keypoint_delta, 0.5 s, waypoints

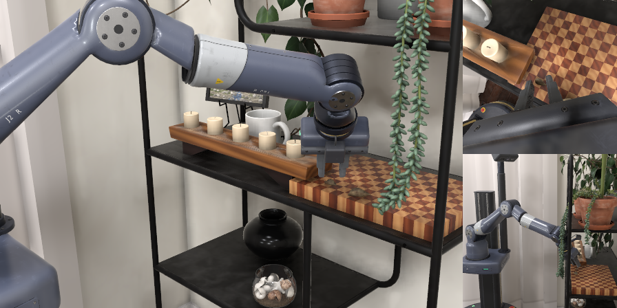R 172 378 1036, 7 83 56, 99 -1 -11, 26. Camera 438, -1 32 95, 100 3 0

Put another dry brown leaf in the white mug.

R501515512500501499500501499
